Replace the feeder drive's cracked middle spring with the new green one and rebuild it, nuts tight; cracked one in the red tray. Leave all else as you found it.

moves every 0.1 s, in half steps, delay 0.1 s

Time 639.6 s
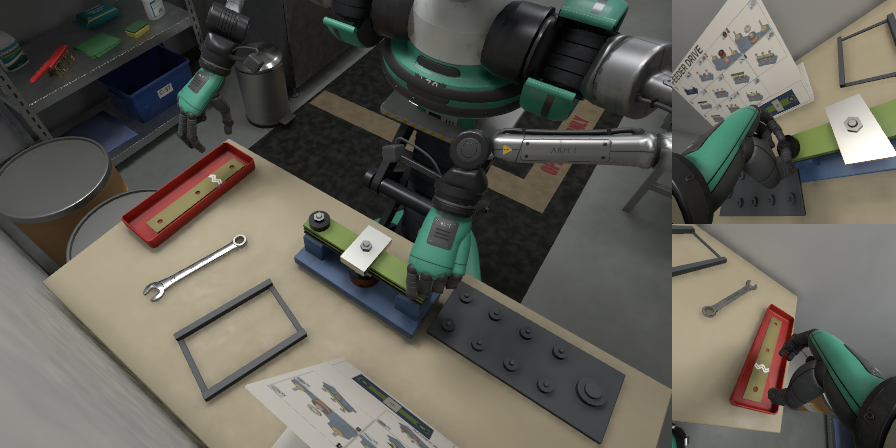C553 R431646419500600500425500434054t515512625i524581625m507581625r490540566l478539560e454604521 L529646333500600500549500587004t518468607i518441608m507456568r490460560l479461555e624582339

L498500501502598499500
L498500501503592501500m500499497l500499498
L498500501501590502500
L498500501500592500500t500487493r500499499l500499499
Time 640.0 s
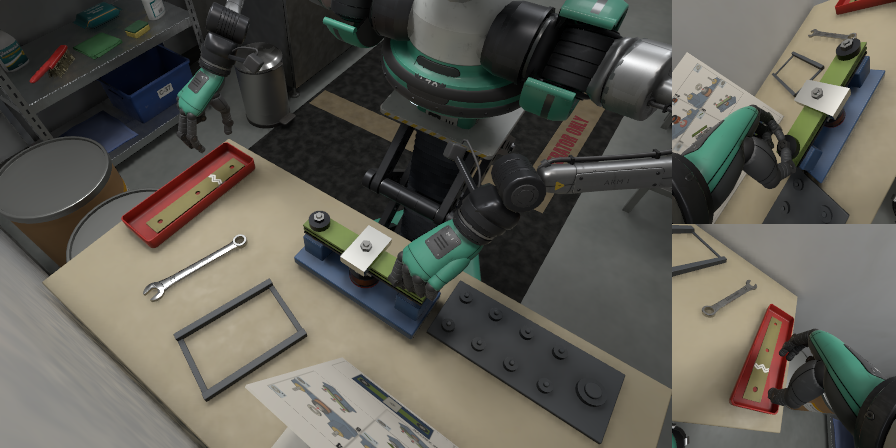C553 R431646419500600500425500434054t515512625i524581625m507581625r490540566l478539560e454604521 L529646333501600500597499526004t518468607i518441608m507456564r490459558l479459552e636589344

Re502500499 L498500501500592500500e475522481
L498500501500598500500
L498500501500608500500r499499499l500499499
L498500501500616500500
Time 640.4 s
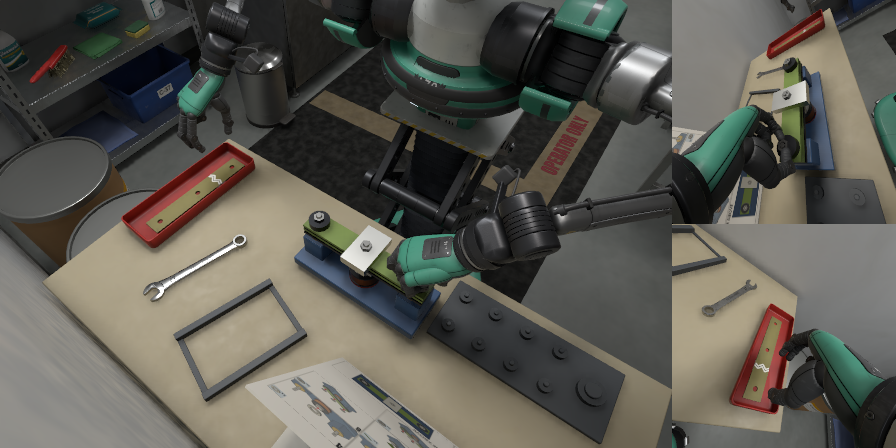C553 R431646419500600500425500434054t515512625i524581625m507581625r490540566l478539560e454604521 L528646333500600500591500459005t518468607i518441608m507455563r490458557l478459552e628592339

L498500501502618499500
L499500503502618499500
L499500503499618498500e394500477
L499500503499618498500e394490486
